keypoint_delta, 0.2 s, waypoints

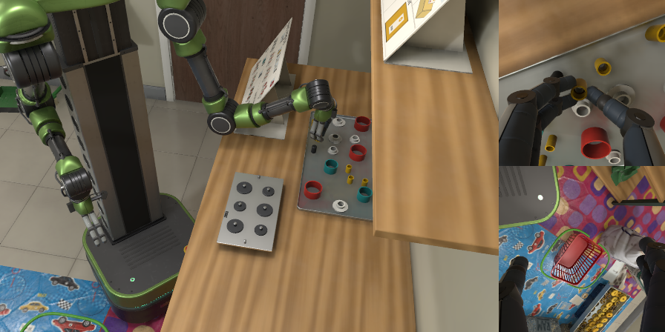R -485 1325 966, 20 94 -28, 54 -34 -77, 126, tips 0 -75 146, 12 74 147, -12 74 147. L 289 1133 1263, 0 100 0, 59 0 81, 9, tips 0 13 145, 12 -15 147, -12 -12 146. Base. Camera 2012, 2 72 70, 100 -3 0

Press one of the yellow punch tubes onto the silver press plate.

R500500500i500500500m500500500 L482477473496499490503499508t500493498i500508497m500504498 B500500500
